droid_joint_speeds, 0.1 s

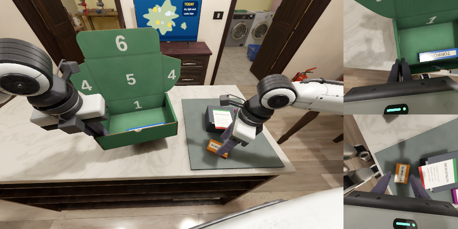R joints 90 78 -94 135 86 -78 11, 341 -267 929, 11 11 -99, 73 -68 0, 68. L joints 88 41 -74 121 82 -100 77, 428 143 1014, 24 -1 -97, 0 -100 1, 9. Torso joints 375. Base. Head -14 46. Camera 148 -20 1346, 68 -17 -72, -25 -97 0

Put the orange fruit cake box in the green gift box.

[-0.27, -0.08, -0.19, -0.12, -0.36, 0.30, 0.00, 0.50, 0.00, 0.01, 0.00, 0.01, 0.00, 0.00, 0.00, 1.00, 0.002, 0.000, 0.000, 0.00, 0.00, 0.00]
